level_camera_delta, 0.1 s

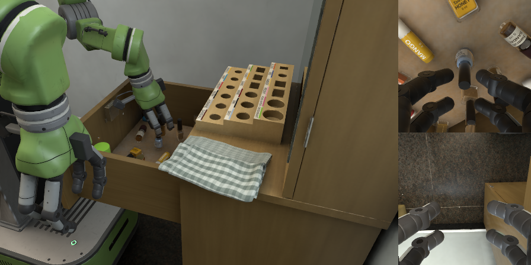R -184 357 321, 0 100 0, 30 0 95, 50, tips 18 -33 147, 18 33 147, -18 33 147, -18 -33 147. L -103 492 733, 23 97 12, -46 0 89, 23, tips 18 19 146, 18 -20 146, -18 -19 146, -18 19 146. Base. Camera 564, 1 57 82, 100 -1 0

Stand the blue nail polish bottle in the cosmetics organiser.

R500500500500500500501t500499500i500500500m500500500r500500500 L504507501500501499501t500500500i500500500m500500500r500500500 B500500500
